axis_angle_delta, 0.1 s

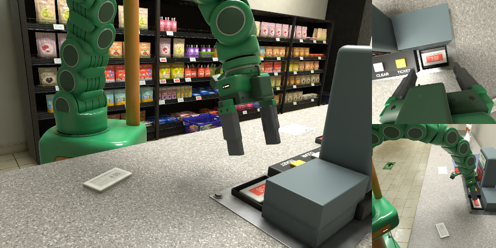R 450 536 93, 25 24 -94, 71 -71 0, 94. Camera 948 465 266, -95 -11 -28, -12 99 4

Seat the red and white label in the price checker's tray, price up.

position: -1.0 -1.1 1.0; rotation: -0.69 0.72 -0.09 0.6
